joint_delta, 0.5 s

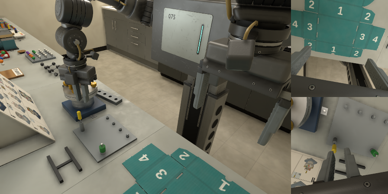R joints 113 15 -115 104 -67 17 145, 504 -121 159, 0 0 -100, -54 84 0, 20. L joints -26 139 40 121 -67 37 157, 423 345 323, 0 0 -100, 0 -100 0, 110. Torso joints 752. Base. Camera 697 438 517, -56 -63 -53, -76 65 3

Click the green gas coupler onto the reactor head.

R430330486343535493418500 L499499500501501499501500 T501 B500500500
